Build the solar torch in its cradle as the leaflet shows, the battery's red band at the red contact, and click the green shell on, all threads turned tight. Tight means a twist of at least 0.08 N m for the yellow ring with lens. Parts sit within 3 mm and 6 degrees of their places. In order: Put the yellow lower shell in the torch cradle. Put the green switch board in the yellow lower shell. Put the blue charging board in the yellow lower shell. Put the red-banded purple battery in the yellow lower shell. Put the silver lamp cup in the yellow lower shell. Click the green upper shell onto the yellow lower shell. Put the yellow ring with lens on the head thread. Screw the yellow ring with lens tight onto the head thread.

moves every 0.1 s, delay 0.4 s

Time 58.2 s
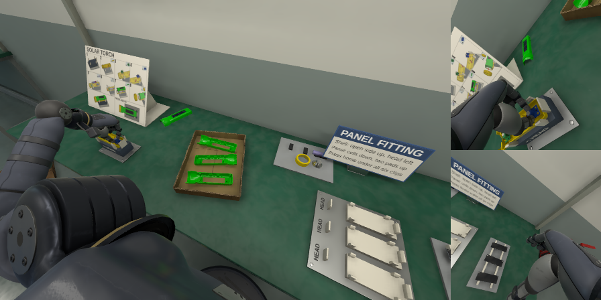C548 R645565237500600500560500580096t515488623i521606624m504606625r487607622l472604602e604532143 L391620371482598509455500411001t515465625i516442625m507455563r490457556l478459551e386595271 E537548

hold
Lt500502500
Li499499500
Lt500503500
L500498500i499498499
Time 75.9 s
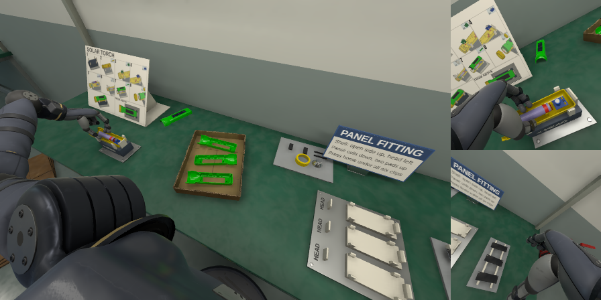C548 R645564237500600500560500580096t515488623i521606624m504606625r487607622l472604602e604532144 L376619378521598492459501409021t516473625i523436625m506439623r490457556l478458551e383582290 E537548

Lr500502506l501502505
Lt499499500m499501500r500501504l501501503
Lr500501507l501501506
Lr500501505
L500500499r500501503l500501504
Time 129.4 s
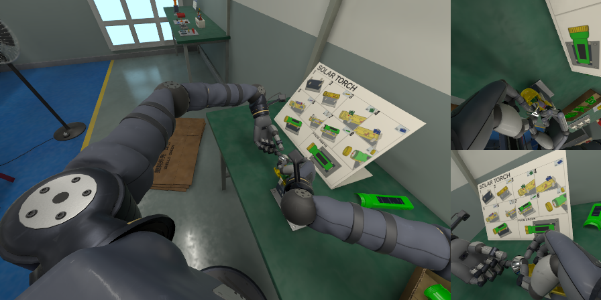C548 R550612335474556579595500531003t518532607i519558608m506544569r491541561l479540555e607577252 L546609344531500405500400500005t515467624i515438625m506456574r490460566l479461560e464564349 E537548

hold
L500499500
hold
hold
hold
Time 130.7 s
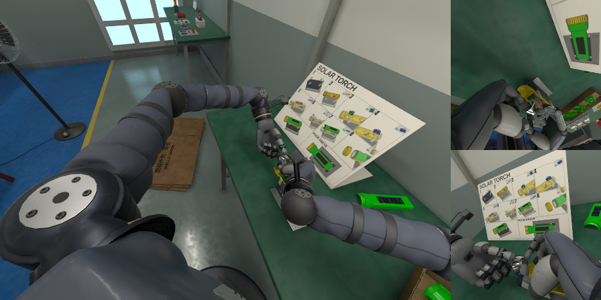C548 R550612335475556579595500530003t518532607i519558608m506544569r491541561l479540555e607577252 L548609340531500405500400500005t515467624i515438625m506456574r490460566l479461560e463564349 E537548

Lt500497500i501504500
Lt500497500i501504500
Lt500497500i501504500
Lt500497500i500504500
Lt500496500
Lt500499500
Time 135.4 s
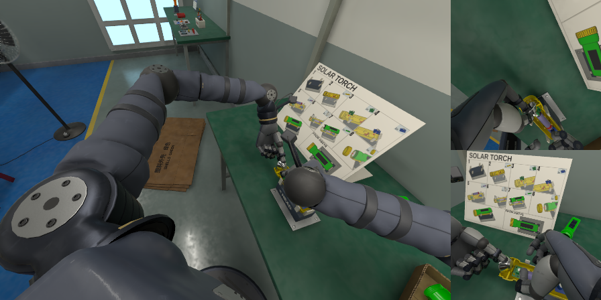C548 R553611325484584552595500530015t517526606i517568608m506543574r490540566l479539560e606573254 L548615339534536413515407467000t515460624i516447626m506456569r490459561l478460555e459555350 E537548

L500498499512500504500e502483500
L501498496516500505500
L502498495518500505500
L501499495516500505500
L501500497510500503500
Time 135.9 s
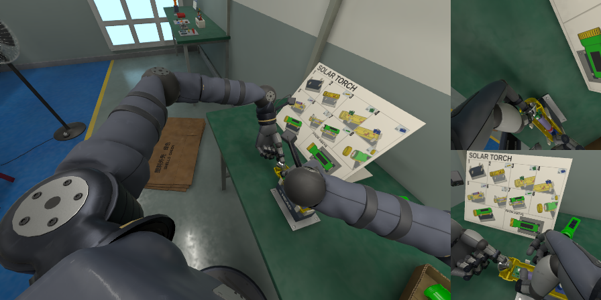C548 R553611325484584552595500530015t517526606i517568608m506543574r490540566l479539560e606574254 L548617339534538414515408465000t515460624i516447626m506456569r490459561l478460555e460555350 E537548

L501502498504500502500
L500502499
L500501500
hold
hold
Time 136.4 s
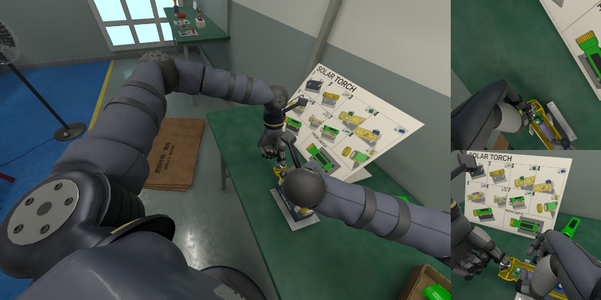C548 R553612326484584552595500530015t517526606i517568608m506543574r490540566l479539560e606574254 L548618338530562428522422442000t515460624i516447626m506456569r490459561l478460555e462546350 E537548

Lt500496499i501504499
Lt500499500i500501500
Lt500501500i500499500
Lt500502500i499498500
Lt500503500i499496500
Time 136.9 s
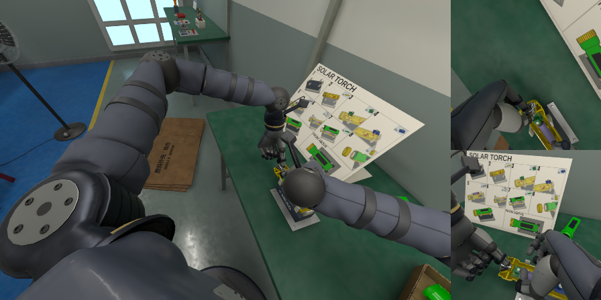C548 R553612326484584552595500530015t517526606i517568608m506543574r490540566l479539560e606574254 L548618338529563428523422441000t515460624i516447626m506456569r490459561l478460555e462546349 E537548

Lt500503499i499494500
Lt501506499i499488499m500500503r500500502l500500502
Li499490499m500500504
Lt500502501i499495499m500500504r500500502
Lt500499501i500499500r500500502l500500502
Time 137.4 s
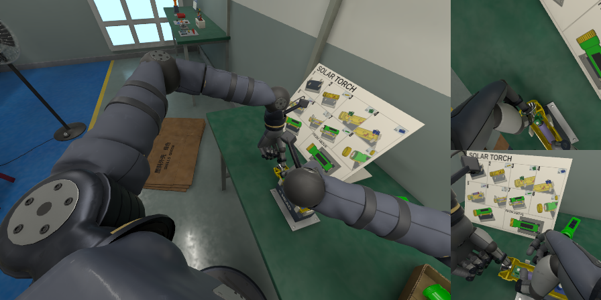C548 R553612326484584552595500530015t517526606i517568608m506543574r490540566l479539560e606574254 L548618338529563428523422441000t515464625i516448626m506456569r490459561l478460555e462546349 E537548

L500499501m500500501r500500502
L499497503t500499500m500500501r500500502
L497494506l501501501
L496492509
L495489512
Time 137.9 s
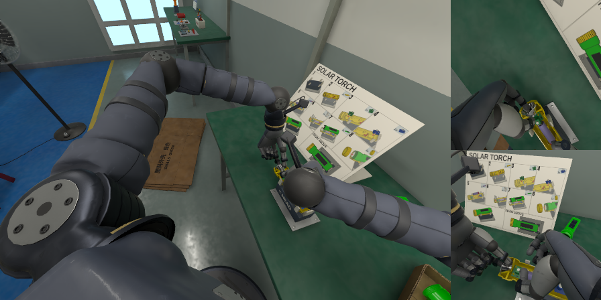C548 R553612326484584552595500530015t517526606i517568608m506543574r490540566l479539560e606574254 L548618338529563428523422441006t515468625i515438626m506456573r490459564l478460558e462546349 E537548

L494487514
L493486515
L496491510e497495499
Le500496499
hold
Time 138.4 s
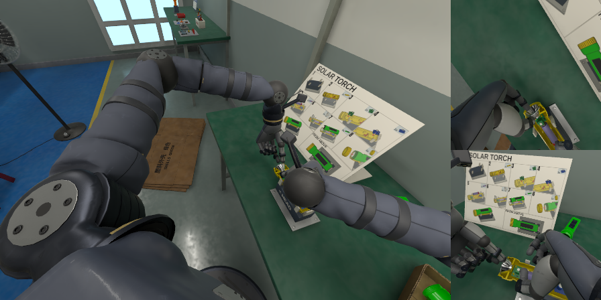C548 R553612326484584552595500530015t517526606i517568608m506543574r490540566l479539560e606574254 L547615342529563428523422441005t515467625i516439625m506456574r490459565l479461559e461545349 E537548

L500500499
hold
Rt501498504i500504506m499500505
Rt501488513i500515515m499504522
Rt502474517i502528516m498527543
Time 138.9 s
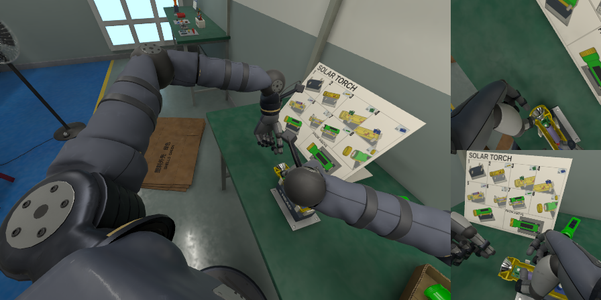C548 R553611326484584552595500530015t517526606i517568608m506543574r490540566l479539560e606573254 L545610346529563428523422441005t515467625i516439625m506456574r490459566l479461559e459543349 E537548

Rt498469512i503528510m500552544
Rt499475503i506520501m500555526
Rt497487499i505509499m502534506
Rm501516499
hold
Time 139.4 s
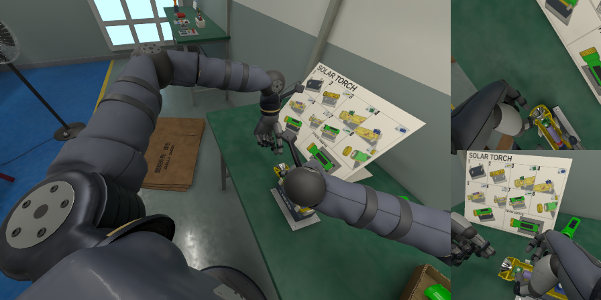C548 R553611326484584552595500530039t518513620i517585623m505549600r490540566l479539560e606573254 L545611346529563428523422441005t515467625i516439625m506456574r490459566l479461559e459543349 E537548

R500498499t500504501i501493501m501495500
R500491500t500512501i500485501m500487500
R502484498t500515501i500486500m500487500
R508481489499496499500t500512500i500489500m500487500
R516483478497492497500t500511500m500489500
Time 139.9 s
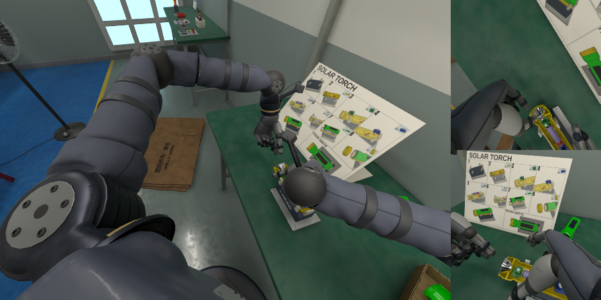C548 R553611326484584552595500530096t515488623i523606624m506605625r490540566l479539560e606573254 L545611346529563428523422441005t515467625i516439625m506456574r490459566l479461559e459543349 E537548

R525491467496489495500t500506500i500494500m500495500e530486465
R530500461495487494500t500506500i500495500m500496500e533487454
R531504458495485494500t500504500i500498500m500498500r500500499l500500499e534488443
R531504458495485494500t500502500i500499500r501500500l500499500e530489437
R532506459495485494500t500503500i500497500m500498500l500500499e525488431
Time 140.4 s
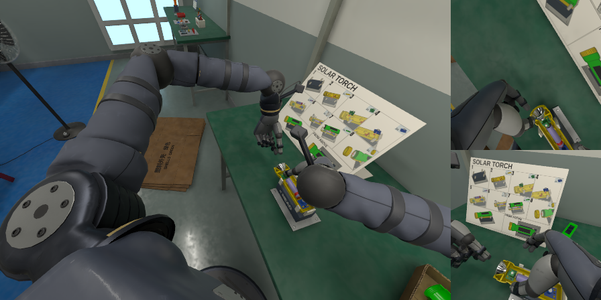C548 R556604321482585549593498536066t515506624i524587625m506586625r490540566l479539560e611569250 L545611346529563428523422442005t515467625i516439625m506456574r490459566l479461559e459543349 E537548

R535506463495484493500t499500500i500499500m500500501r500500501l500500501
R540508469494482493500t500499500m500500501
R544510476493481493500t500499500m500501500
R548512488493481492500
R549512500494481491500
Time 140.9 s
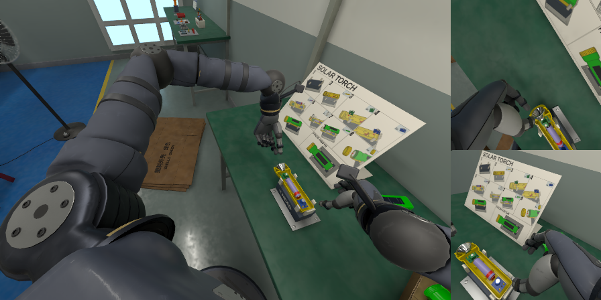C548 R573606299481591537580493559055t515512624i524582625m506582625r491540566l479539559e627563219 L545611346529563428523422442005t515467625i516439625m506456574r490459566l479461559e459543349 E537548

R548514512494481492500e499492487
R546514520495483493500e501491505
R544513526495484493500e503493518
R542513530495485493500
R540513532495485493500
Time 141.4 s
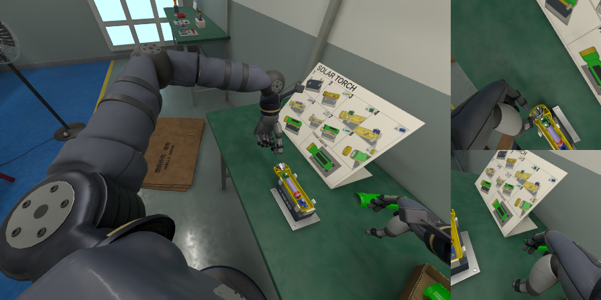C548 R596612288485597519554492584055t515512624i524582625m506583625r490540566l478539560e629558187 L545610346529563428523422441005t515467625i516439625m506456574r490459566l479461559e459543349 E537548

R540513532496486493500
R541513531496486493500
R538513528496487494500
R523508518498491496500
R508503506
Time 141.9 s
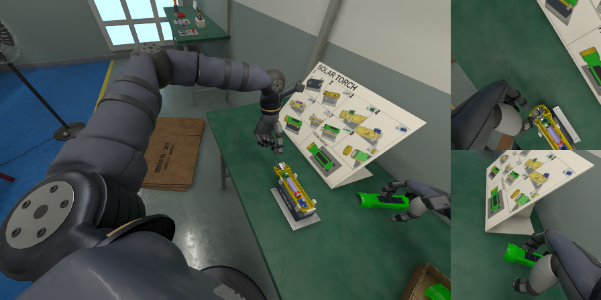C548 R620619301492600506526496596055t515512624i524582625m506583625r490540566l478539560e630555197 L545610346529563428523422441005t515467625i516439625m506456574r490459566l479461559e459542349 E537548

hold
hold
hold
hold
R499508499
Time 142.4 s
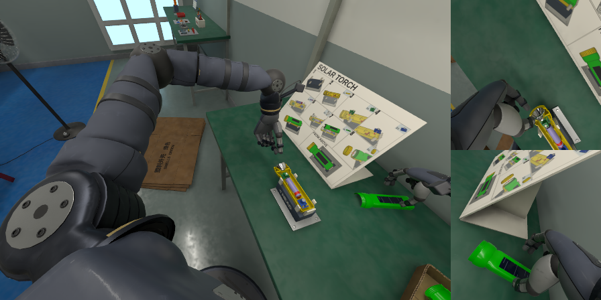C548 R635624312500600500508500600055t515512624i524582625m506583625r490540566l478539560e629557211 L545610346529563428523422441005t515467625i516439625m506456574r490459566l479461559e459542349 E537548

R498516498e500503503
R498518498499501500500 Le500498500
R500514500e499505503
R500513500e499508501
R500514499
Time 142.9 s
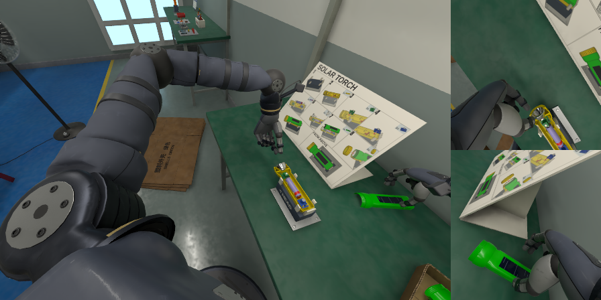C548 R635625312500600500508500600055t515512624i524582625m506583625r490540566l478539560e629558211 L545610346529563428523422441005t515467625i516439625m506456574r490459566l479461559e459542349 E537548

R500506500
hold
hold
R500500500
Rt500504500i500496500m500496500
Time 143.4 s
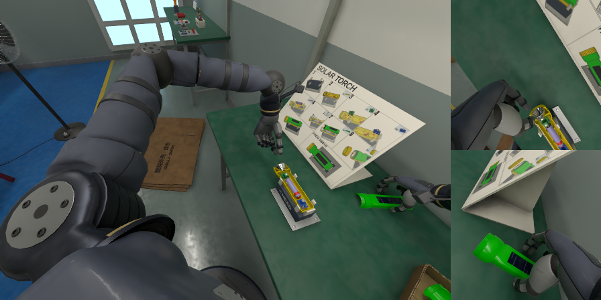C548 R635634312500600500509500600055t515512624i524582625m506583625r490540566l478539560e629561212 L545611346529563428523422441005t515467625i516439625m506456574r490459566l479461559e459543349 E537548

Rt500505500i500495500m500495500
Rt500505500i500495500m500495500
Rt500504500i500495500m500495500
Rt500504500i500495500m500495500
Rt500504500i500495500m500495500
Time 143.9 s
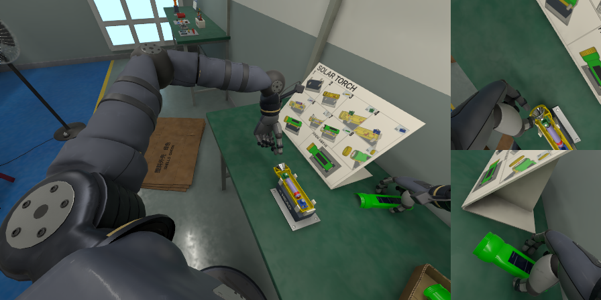C548 R635634312500600500509500600052t515513625i524580625m506581625r490540566l478539560e629561212 L545611346529563428523422441005t515467625i516439625m506456574r490459566l479461559e459543349 E537548

Rt500504500i500495500m500495500
Rt500501500i500499500m500499500
Rt500509498i500497499m500497498r500500498l501500499
Rt501517497i499493499m500494498r500500497l501500497
Rt502521495i499490498m500491497r500500497
Rr500500497l501500497
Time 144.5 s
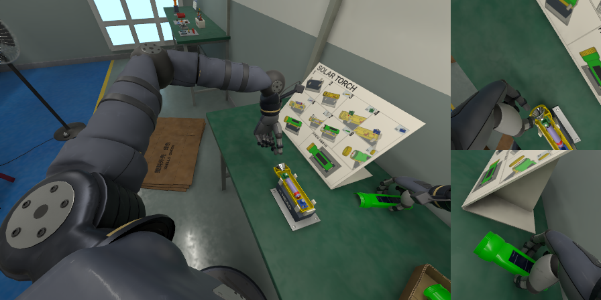C548 R635634312500600500509500600040t515518625i524572626m506573626r490540566l478539560e629561212 L545611346529563428523422441005t515467625i516439625m506456574r490459566l479461559e459543349 E537548

Rt502520495i499488497m500489497r500500497l501500497
Rr500500497
Rr500500497l500500498
R500498500 L500499500
R500490500i499490498r500501497l500500498 L500492500
R499480498 L498484500
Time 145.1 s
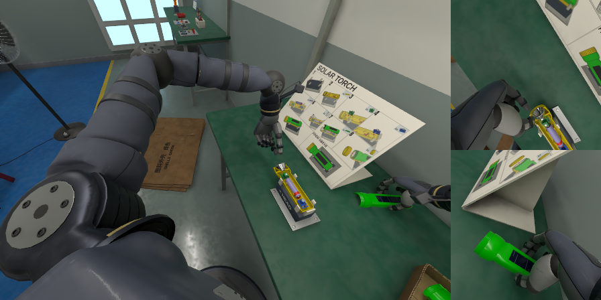C548 R635634312500600499509500600036t515521624i524572625m506573625r490540562l479539556e629561212 L545611346529563428523422441005t515467625i516439625m506456574r490459566l479461559e459543349 E537548

R494469492501502500500 L487480499
R488460484501505500500r499501499l500501499 L473481498
R482457476500507500500 L461486498
R478458471499508500500e501479469 L455491497
R476460470499509500500m499490497r500501499l500501499e499479470 L453495497500500500500
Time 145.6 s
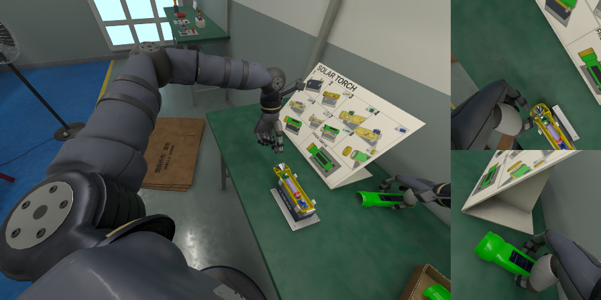C548 R635630312500600499509501600036t515520624i524572625m507572625r491540558l479539553e629559211 L545608346529563428523422442005t515467625i516439625m506456574r490459566l479461559e458541349 E537548

R476461469499509501500 L456496498e458501489
R474462470500510501500 L473497499
R470463472500512500500 L491498499
R464470476499516500500
R457475482499518501500
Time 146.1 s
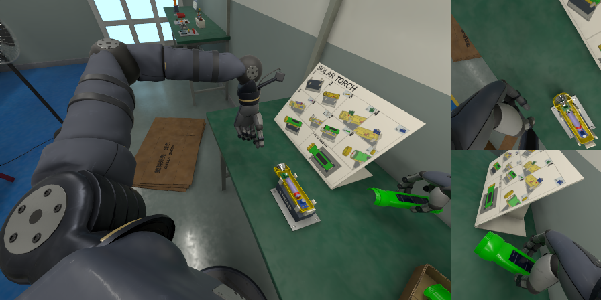C548 R625608299501600500522500598036t515520624i524572625m507572625r490541557l478541552e630549196 L525601345530563428523422441005t515467625i516439625m506456574r490459566l479461559e438540346 E537548

R450482490499521501500
R445490497499523501500
R444498503499524500500
R446505509499523500500e485477579
R449511517499522500500e476482585
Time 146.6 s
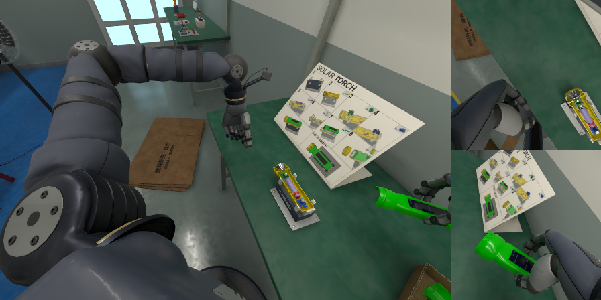C548 R607591286500600501546499589036t515520624i524572625m506572625r490542556l478541551e628542189 L518600345530563428523422441005t515467625i516439625m506456574r490459566l479461559e431540344 E537548

R453516523499521500500e469493583
R459523530499518501500e466505574
R466527534500515501500e463504562
R473530537500513501500e461504553
R476531538500511500500e463511546
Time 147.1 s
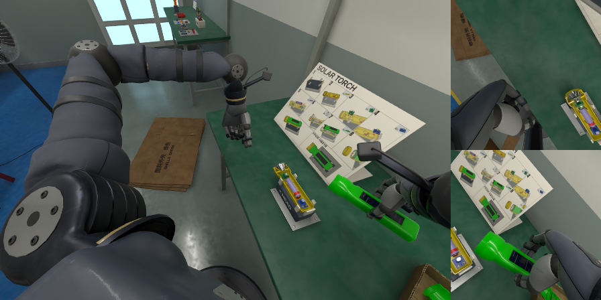C548 R579590288500600500578499562036t515520624i524572625m506572625r490542556l478541551e623531224 L518600344529563428523422441005t515467625i516439625m506456574r490459566l479461559e431540344 E537548

R477532539500510500500e464520541
R479529537501510500500
R487518523
R496506507501502500500
hold
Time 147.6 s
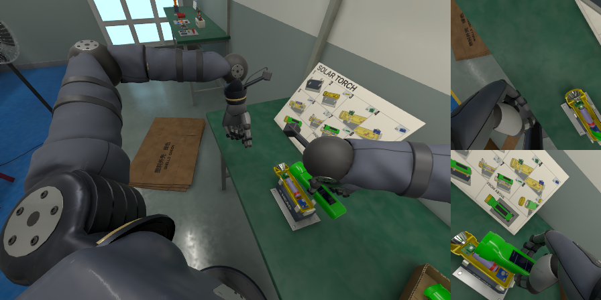C548 R562605307500600499592500538036t515520624i524572625m506572625r490542556l478541551e604535257 L518600344529563428523422441005t515467625i516439625m506456574r490459566l479461559e431540344 E537548

hold
R500499500
hold
L499500501
R500499500
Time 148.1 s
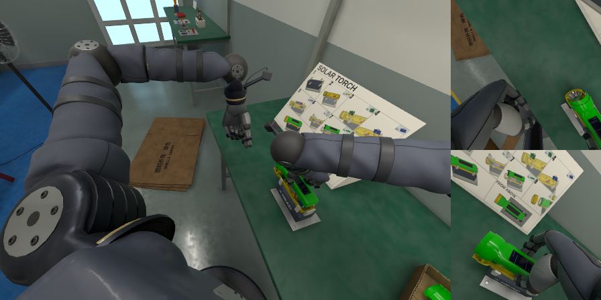C548 R556613317500600500596500529037t515520624i524572625m506572625r490542556l478541551e594541266 L518600344529563428523422441005t515467625i516439625m506456574r490459566l479461559e431540344 E537548

L500500500
hold
hold
hold
R500505499500500501500t503531491i498484496m500485495r500501500
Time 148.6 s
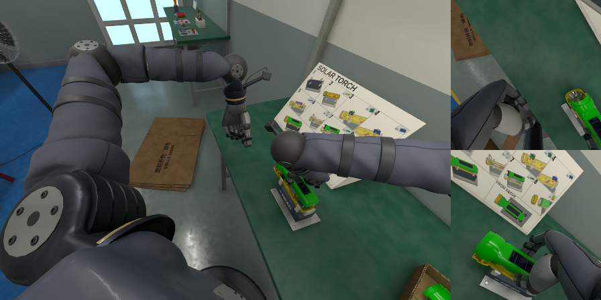C548 R556613317500600500596500529037t515520624i524572625m506572625r490542556l478541551e595541266 L518600345530563428523422441005t515467625i516439625m506456574r490459566l479461559e431540344 E537548

R499509497t504539486i497480494m499482493
R499511497i497479494m499481493l500501500
R500511499501500500500t505540486 L500500500
R500510500
R500508500
R500510500
